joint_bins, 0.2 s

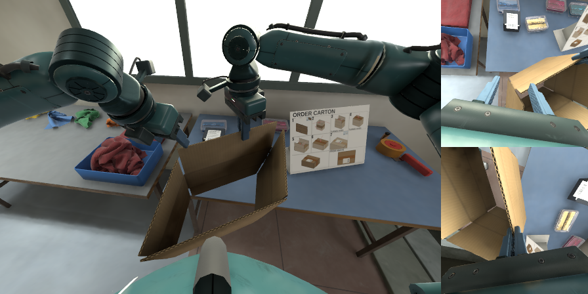R joints 105 23 -89 93 100 -102 -40, 455 -78 364, 4 -12 -99, 94 35 0, 3. L joints 95 43 -71 128 80 -92 63, 414 103 384, 46 -18 -87, -35 -94 1, 61. Torso joints 432. Base. Head -2 41. Camera 114 -3 618, 75 -3 -66, -3 -100 0

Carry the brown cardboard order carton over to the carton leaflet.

128 128 128 128 128 128 127 0 128 127 128 127 128 128 128 140 128 131 120 127 128 128
